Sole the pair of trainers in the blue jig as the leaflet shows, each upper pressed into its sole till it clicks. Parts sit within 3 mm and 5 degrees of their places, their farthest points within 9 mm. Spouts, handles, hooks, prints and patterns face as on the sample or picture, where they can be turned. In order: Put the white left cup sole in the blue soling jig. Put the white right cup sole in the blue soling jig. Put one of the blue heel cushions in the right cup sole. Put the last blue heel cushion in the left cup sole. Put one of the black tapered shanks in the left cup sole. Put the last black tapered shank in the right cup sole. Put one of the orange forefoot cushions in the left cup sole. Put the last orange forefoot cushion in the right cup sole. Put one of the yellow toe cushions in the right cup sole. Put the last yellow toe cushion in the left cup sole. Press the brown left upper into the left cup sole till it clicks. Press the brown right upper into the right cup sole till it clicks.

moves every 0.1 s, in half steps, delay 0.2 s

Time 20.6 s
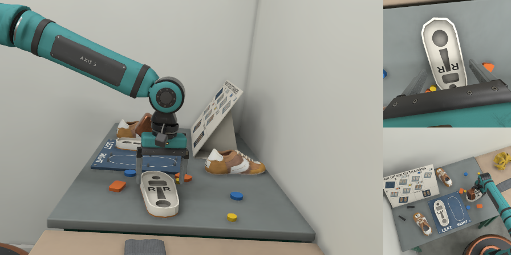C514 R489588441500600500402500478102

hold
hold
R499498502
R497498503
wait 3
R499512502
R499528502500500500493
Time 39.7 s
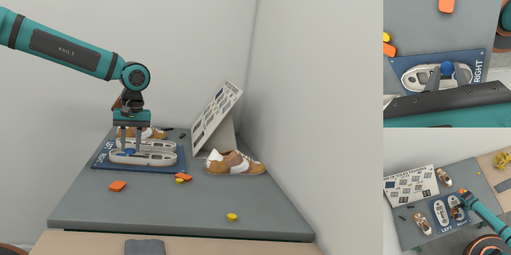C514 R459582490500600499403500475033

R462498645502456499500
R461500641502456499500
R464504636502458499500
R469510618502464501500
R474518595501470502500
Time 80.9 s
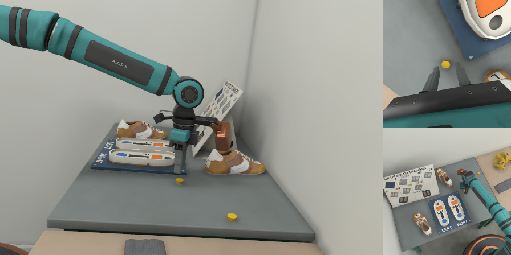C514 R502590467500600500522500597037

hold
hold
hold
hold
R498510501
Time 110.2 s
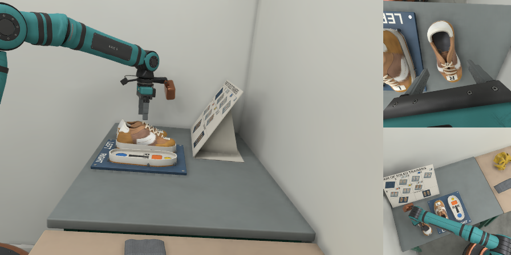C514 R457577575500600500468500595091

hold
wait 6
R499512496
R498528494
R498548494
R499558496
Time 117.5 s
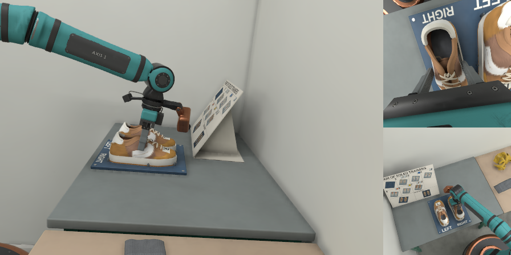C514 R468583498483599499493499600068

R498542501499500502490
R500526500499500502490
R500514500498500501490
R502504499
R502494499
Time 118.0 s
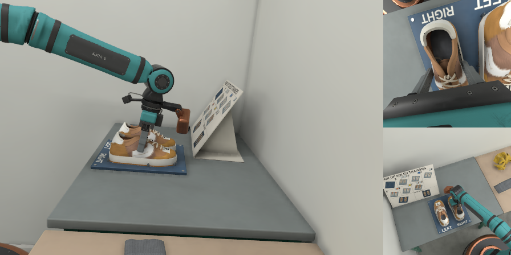C514 R467584498482598499493499600069

R502488499
R502486499
R502486499
R500488500499500498500
hold
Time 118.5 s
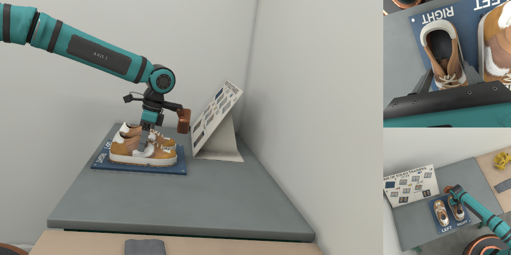C514 R468583498482598499493500600069

R499492498
hold
hold
hold
R498504499
R498510499
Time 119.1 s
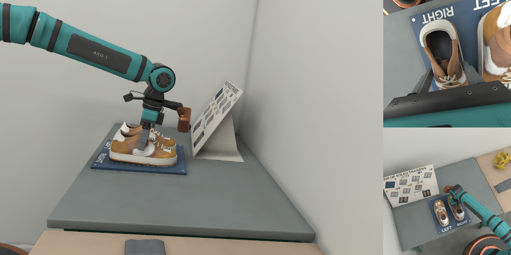C514 R468583498482598499493500600069

R499510498
R500506500500500500523
R502502499
R502500499
R499494498
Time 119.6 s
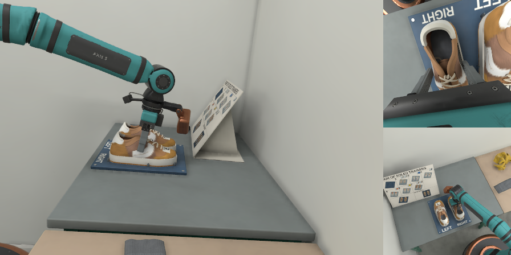C514 R468585498482598499493500600092

R498488499
R498474499
R498454501499500498500
R500422500500500492500
R501396498501500483500
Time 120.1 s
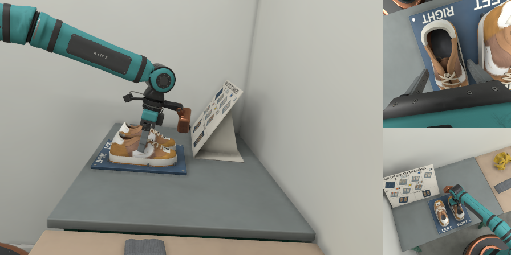C514 R468581498482598499493500600092

R496380495502500479500
R486382489501500477500
R477400486502500480500
R468424484502500485500
R470446484501500489500
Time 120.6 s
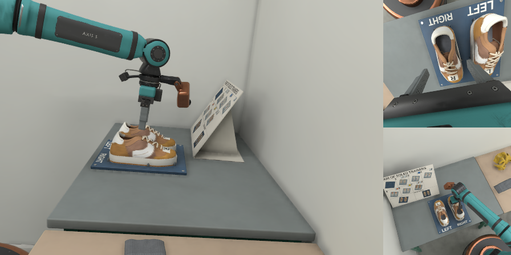C514 R466559497496600500493500600092

R475466487
R483480493
R491490497
hold
hold
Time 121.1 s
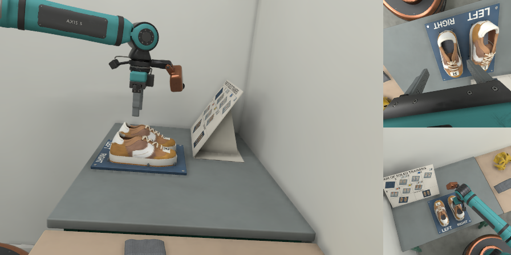C514 R463554495499600500493500600092

hold
hold
R498498499
hold
hold
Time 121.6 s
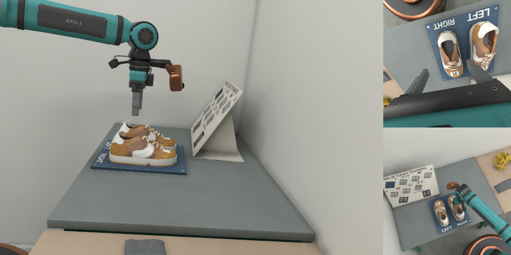C514 R463554495499600500493500600092

hold
hold
hold
hold
hold
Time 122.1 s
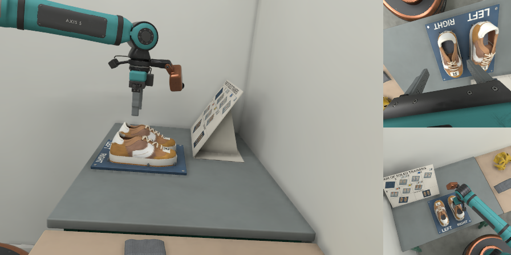C514 R462554495499600500493500600092

done
